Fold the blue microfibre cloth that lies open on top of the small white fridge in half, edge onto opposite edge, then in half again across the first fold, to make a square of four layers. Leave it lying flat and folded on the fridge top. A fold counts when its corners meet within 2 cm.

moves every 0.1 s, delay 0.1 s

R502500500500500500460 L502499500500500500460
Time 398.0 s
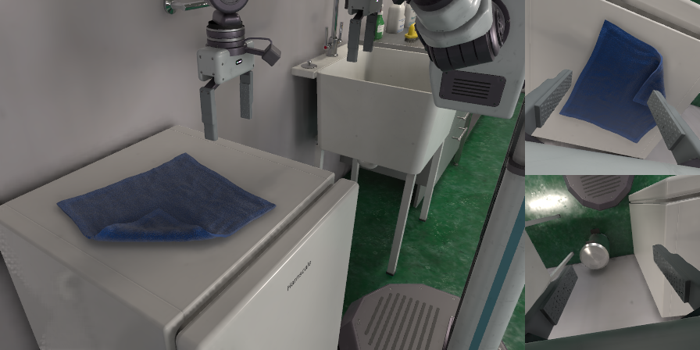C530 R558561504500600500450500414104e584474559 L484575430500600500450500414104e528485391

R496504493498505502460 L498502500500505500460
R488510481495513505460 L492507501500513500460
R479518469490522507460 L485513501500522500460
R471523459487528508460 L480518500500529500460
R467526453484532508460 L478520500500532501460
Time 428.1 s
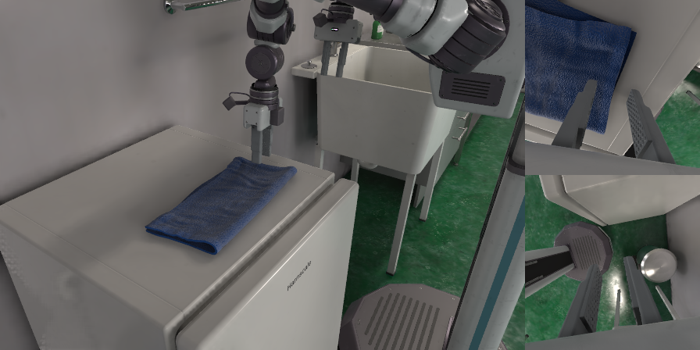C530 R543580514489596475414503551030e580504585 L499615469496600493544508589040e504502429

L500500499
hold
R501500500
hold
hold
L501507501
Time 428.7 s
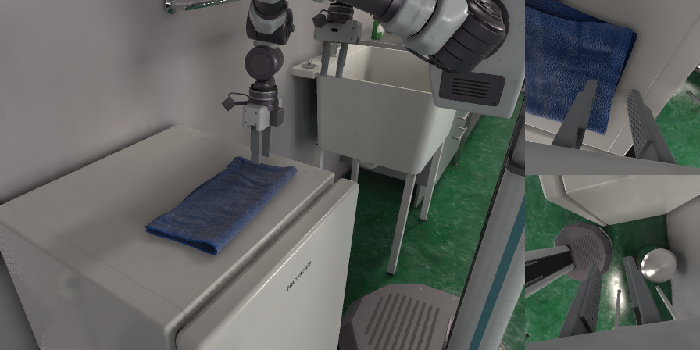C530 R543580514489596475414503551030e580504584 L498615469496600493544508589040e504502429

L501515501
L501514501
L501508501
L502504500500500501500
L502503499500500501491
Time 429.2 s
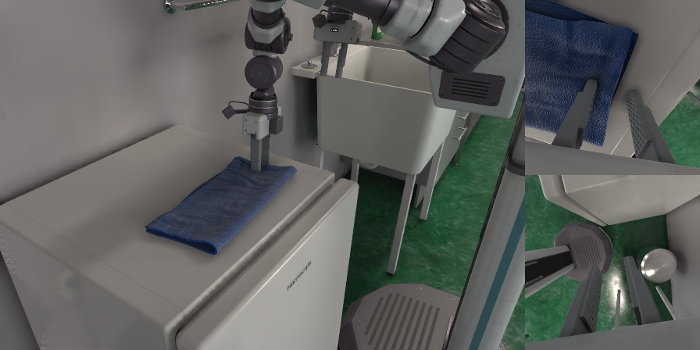C530 R543580514489596475414503551030e580504584 L498621469496600492544509589040e502506431

L500503497
L499503495500500500483
L498503495
L499503495500500499490
L499502495500500500490
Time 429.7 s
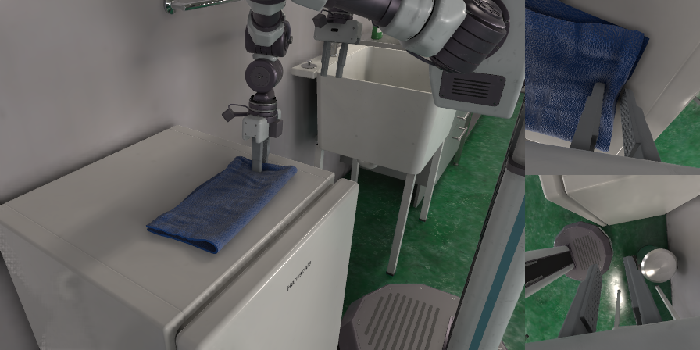C530 R543580514489596475414503551030e580504584 L497622467495600492544509589022e502506430

L499503495500500500492
L499502496500500500494
L499501496
L500500497
L500497498
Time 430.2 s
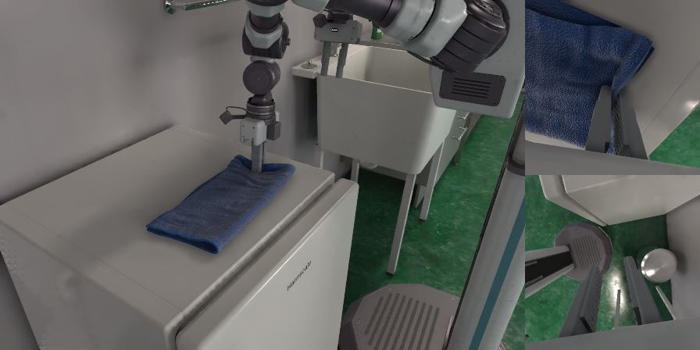C530 R543580514489596475414503551030e580504584 L496622465495600492544509589006e502507429

L501494499
L501492499500500500490
L501490500
L502489500
L502492500
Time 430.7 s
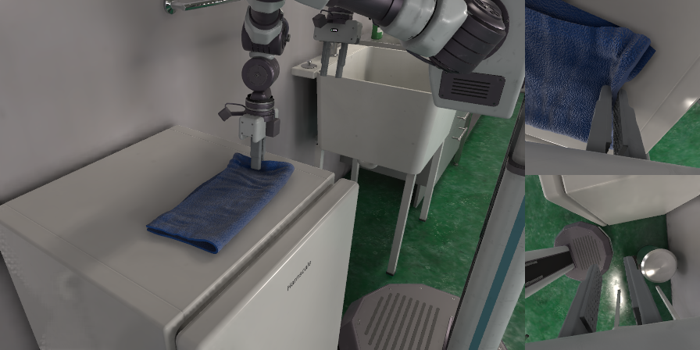C530 R543580514489596475414503551030e580504584 L496619465496600492544509589005e503504427

hold
hold
hold
L497491494501500500500
L493482487502500499500
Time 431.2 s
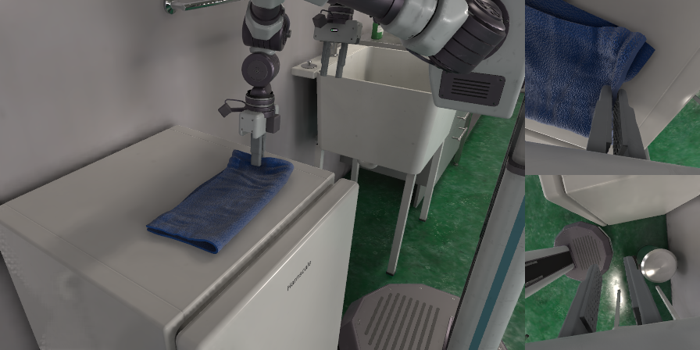C530 R543580514489596475414503551030e580504584 L495616464496600493544509589005e504502425

L490475479503500498500
L487473474505500497500
L485474470507500496500e515498452
L483476469507500496500e515503455
L482480468506500496500
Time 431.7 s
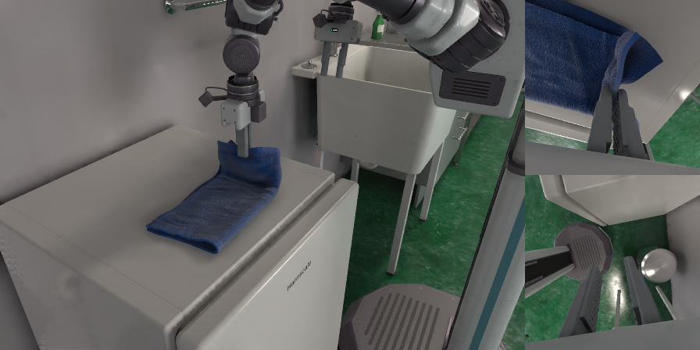C530 R543580514489596475414503551030e580504584 L488603450502600503544497590005e512499402

L482483467506500497500
L482488466507500497500
L481493464507500496500
L480499463507500496500
L481505465507500497500
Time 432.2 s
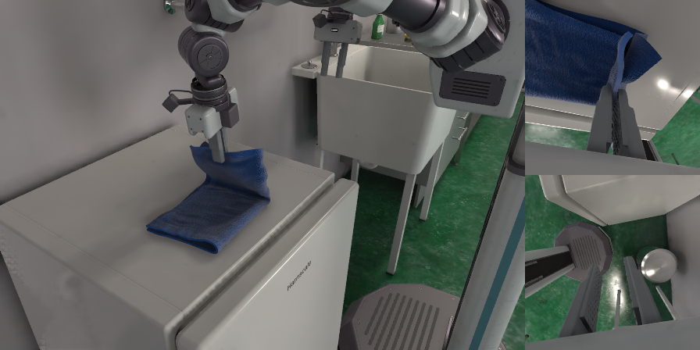C530 R543580514489596475414503551030e580504585 L477598431509598516543482588005e518503387

L482511466506500497500
L483516468506500496500
L485518472506500497500
L488517476505500498500
L491513482504500498500
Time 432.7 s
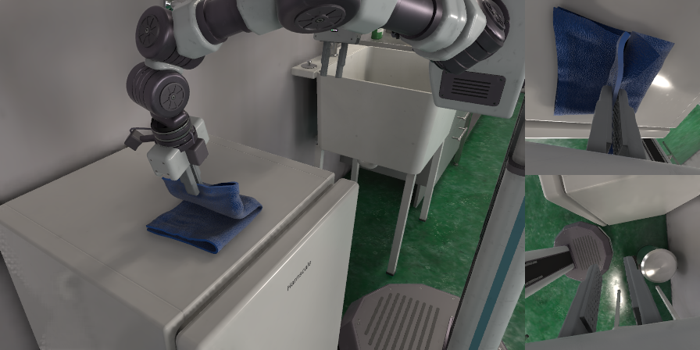C530 R543580514489596475414503551030e580504585 L468606416515595526542470586005e516509387

L494509487503500499500
L498504494502500499500
L501501498
hold
hold
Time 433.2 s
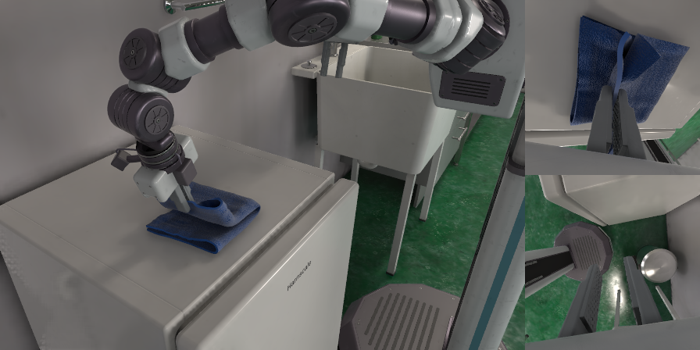C530 R543580514489596475414503551030e580504585 L466610411517594529541466585005e513513389

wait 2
L502498501501500500500
hold
L501503498
L500510494
L499514492
L498514492
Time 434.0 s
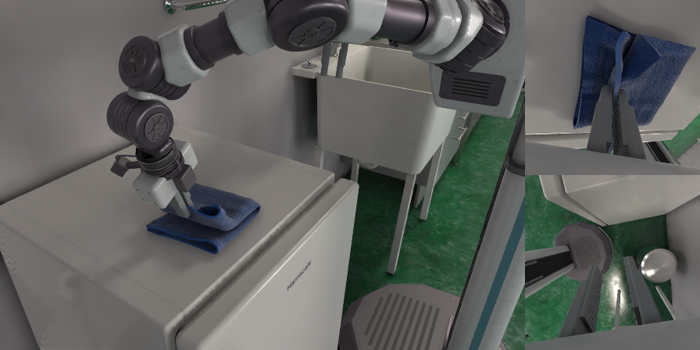C530 R543580514489596475414503551030e580504585 L465614409517594530541466584005e512516389

L499512494
L500509496501500501525
L500503497
L500496497500500500500
L500491498
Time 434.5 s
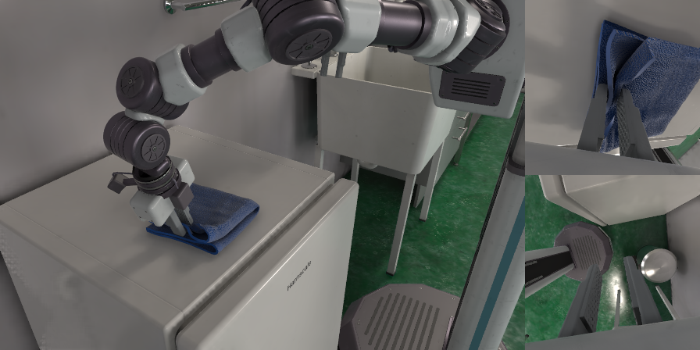C530 R543580514489596475414503551030e580504585 L464617406517594531542465584023e511519390

L500488498
L499482496
L499473494500500500540
L507473496496500502540e509485493
L522480501491499505540
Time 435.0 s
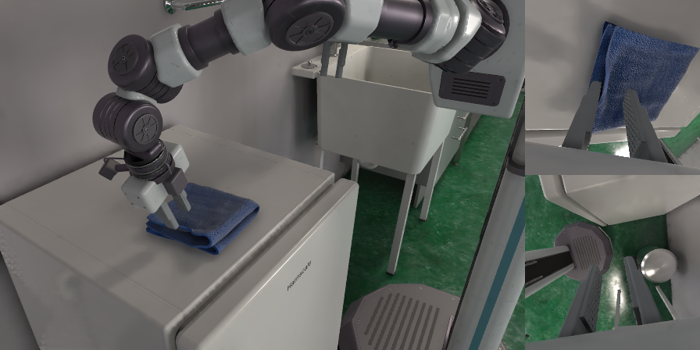C530 R543580514489596475414503551030e580504585 L463609404516594530541466584033e512514390

L534488505487500507540
L537493507486500508540
L535501507486500507540
L532509508486500507533
L524517506490500505500
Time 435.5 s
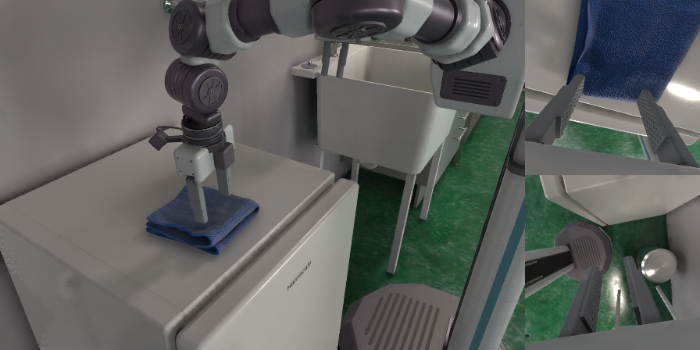C530 R543580514489596475414503551030e580504585 L481606407502600504544496590080e526510374

L515523504
L508523501
L504518500
L502509500
hold
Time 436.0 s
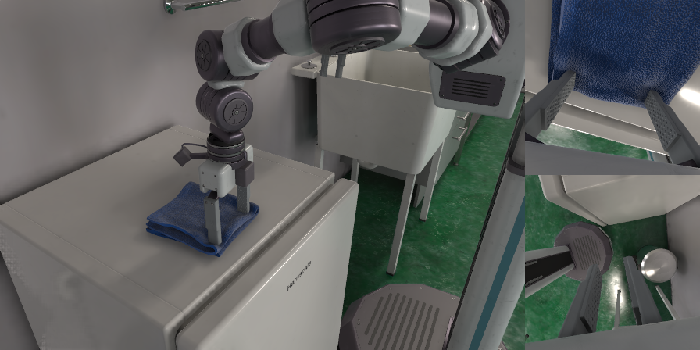C530 R543580514489596475414503551030e580504584 L484616408500600501544499590095e525514374

L502493500
L501482500
L500468501
L498455502
L496452504e505468510
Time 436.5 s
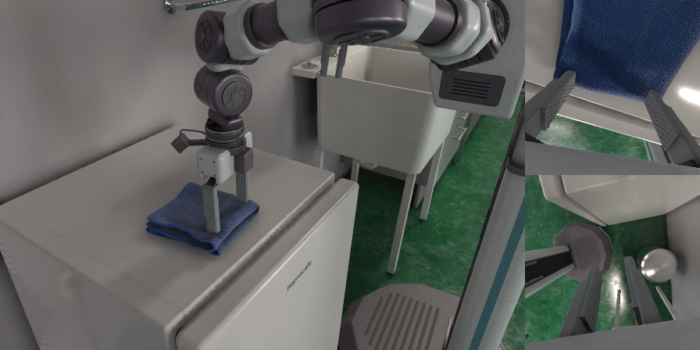C530 R543580514489596475414503551030e580504585 L484604408500600501544499590095e528508373

L494457505e502467515
L494470504
L498487502
hold
hold
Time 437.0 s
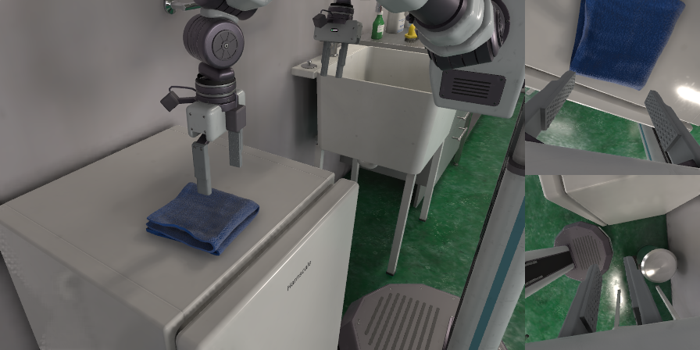C530 R543580514489596475414503551030e580504585 L481591410500600501544499590095e529499377

hold
L502499501
hold
L502499501
hold
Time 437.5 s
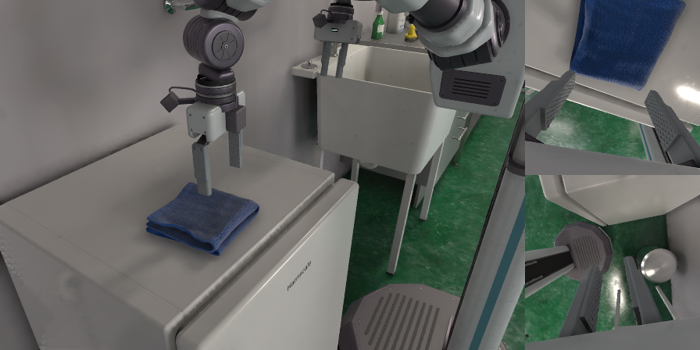C530 R543580514489596475414503551030e580504585 L481592410500600501544499590095e529499377

hold
L500499500500499500460
L496501501500491500460
L490504502500481500460
L485507502500472500460
L481508501500467500500
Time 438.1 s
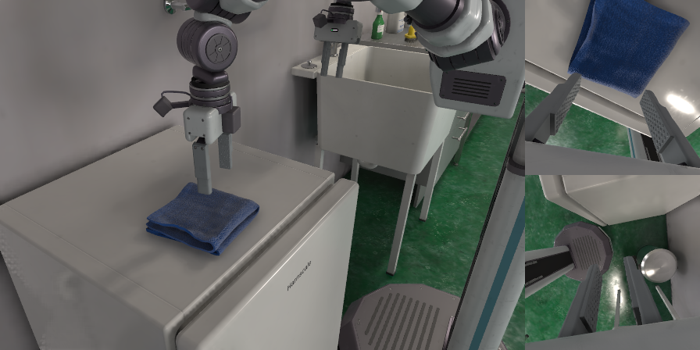C530 R543580514489596475414503551030e580504585 L477594411500600501520499598071e526500380

L480508501500464500500
L479508502499463500500
L480509502499463501500
L480509502500463501500
L481510501500463501500
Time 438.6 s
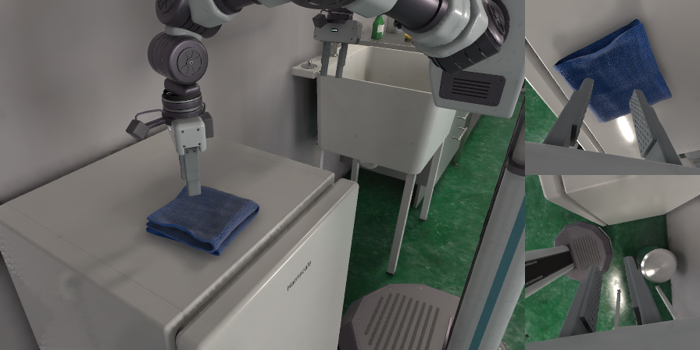C530 R543580514489596475414503551030e580504585 L465599411500600500454500589048e518503388

L483511500500464500500
L487513499500466500500
L491515499500469501500
L496518498500477501500
L499519496500485501500
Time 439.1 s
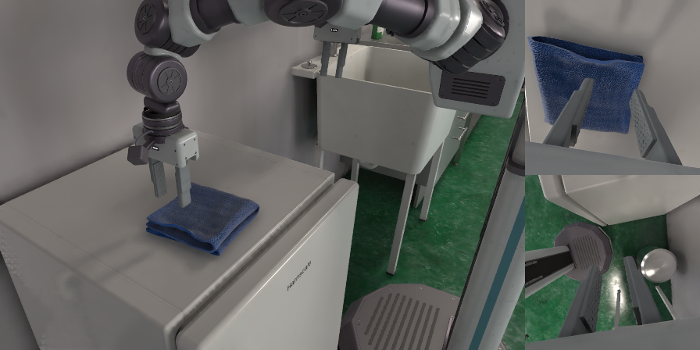C530 R543580514489596475414503551030e580504584 L458606411500600500414500551048e513508393

L499519495500493501500
L499518494
L499516495500500500500
L499513496
L500509498
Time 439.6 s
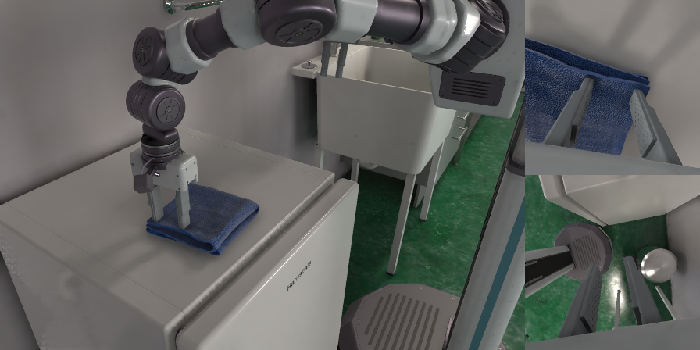C530 R543580514489596475414503551030e580504585 L457617408500600500410500543048e510515393

L501505499
hold
hold
L501493499
L502482499500500500532
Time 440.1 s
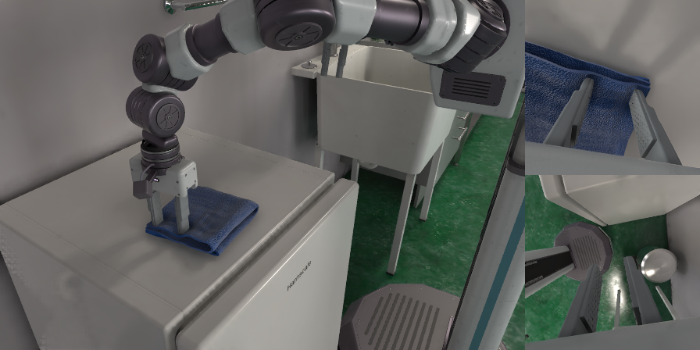C530 R543580514489596475414503551030e580504584 L457617408500600500410500543048e510515393

L503465497
L506451495
L509446490
L511448486
L510459485
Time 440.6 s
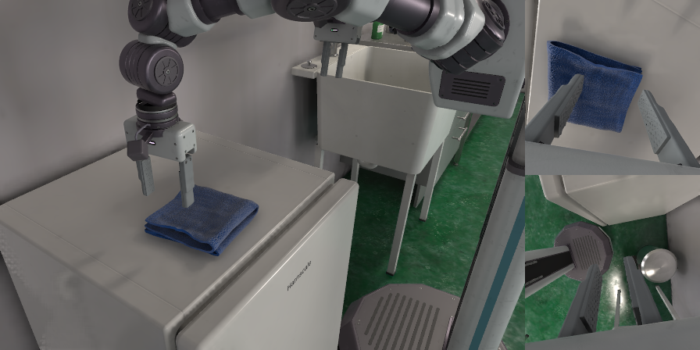C530 R543580514489596475414503551030e580504585 L459594403499600501410499543080e517504389

L508471487e508482501
L505485492e503488504
hold
hold
hold
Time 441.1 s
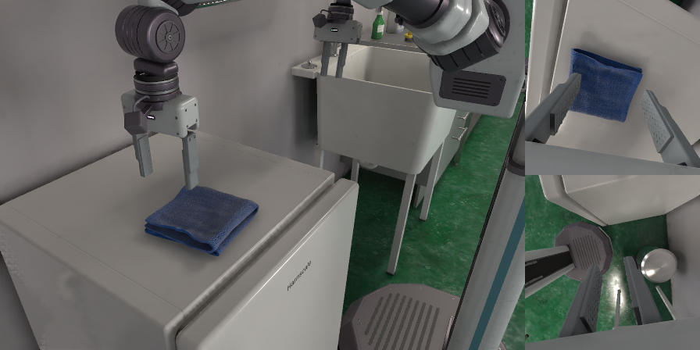C530 R543580514489596475414503551030e580504585 L461587400500600500410500543080e520499388

hold
hold
hold
hold
hold
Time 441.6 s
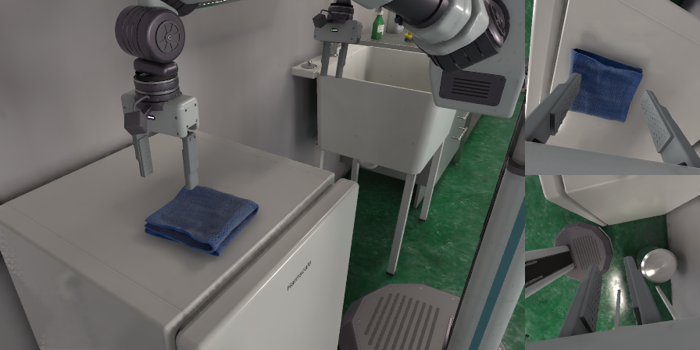C530 R543580514489596475414503551030e580504585 L461587400500600500410500543080e520499388

hold
hold
hold
hold
hold
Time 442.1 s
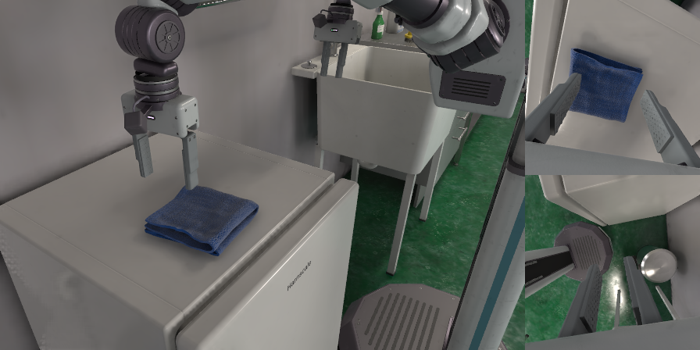C530 R543580514489596475414503551030e580504585 L461587400500600500410500543080e520499388

done
